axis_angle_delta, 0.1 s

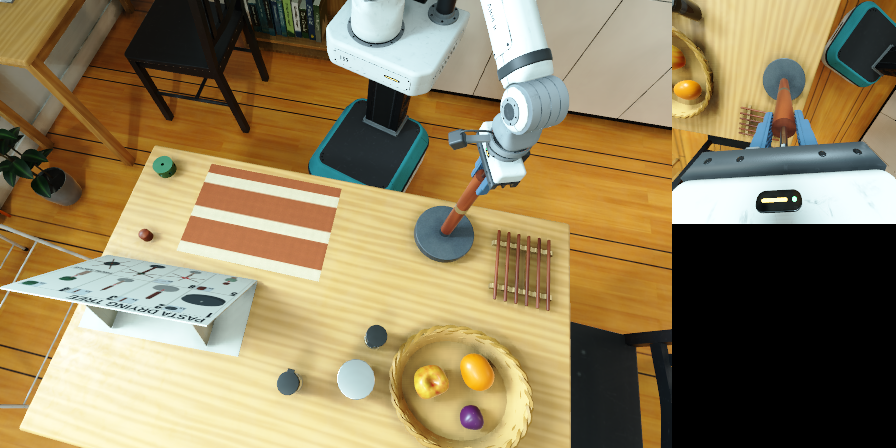R 476 440 1058, 0 0 -100, -81 -58 0, 29. Base. Camera 924 383 1719, -32 -20 -93, -50 87 -2

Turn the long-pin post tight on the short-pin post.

position: 0.1 -0.1 0.1; gripper: 5.2
